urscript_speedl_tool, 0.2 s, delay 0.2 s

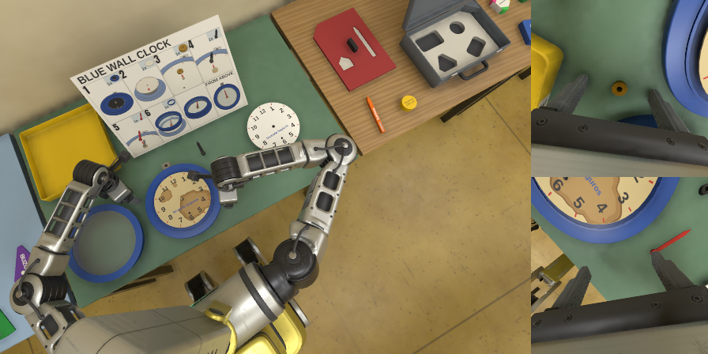R -113 889 177, -11 99 -1, -14 0 99, 89. L -438 947 187, 0 100 -1, 72 0 -70, 90. Base. Camera 961, 0 97 24, 100 0 0

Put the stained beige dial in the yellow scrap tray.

speedl(in_tool([0.077, 0.002, 0.041, 0.00, 0.00, 0.00]), a=5) # right
rq_move(48) # right
speedl(in_tool([0.004, 0.032, -0.103, 0.01, 0.05, 0.09]), a=5) # left
rq_move(47) # left
set_base([0.000, 0.000, 0.00])
